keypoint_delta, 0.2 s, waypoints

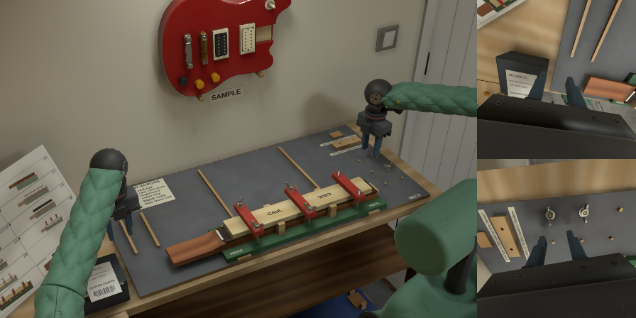R 424 1088 1611, 0 100 0, 56 0 -83, 40. L -314 1016 1131, 0 100 0, 90 0 43, 38. Base. Camera 1150, -1 57 82, 100 1 0

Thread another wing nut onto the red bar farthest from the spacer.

R521503519506500505495500498 L500500500 B500500500
